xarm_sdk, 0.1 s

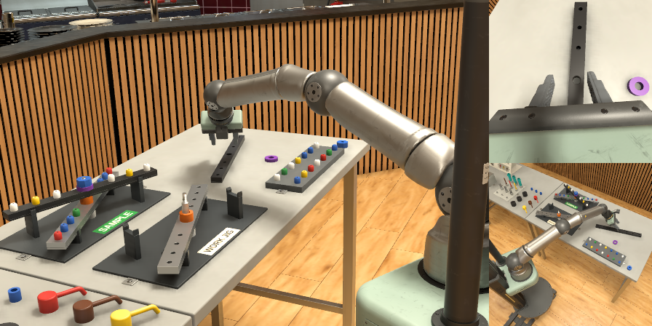R 873 -22 864, 54 -40 -74, -60 -80 0, 52. Base. Camera -646 965 1422, 78 -54 -33, -58 -81 -4
arm.set_servo_cartesian([873.1, -22.2, 863.7, -179.6, -42.0, -37.3])
arm.set_gripper_position(401)
base.move(0.0, 0.0, 0.0)

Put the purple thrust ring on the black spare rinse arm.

arm.set_servo_cartesian([874.3, -26.4, 854.9, -179.7, -41.9, -39.3])
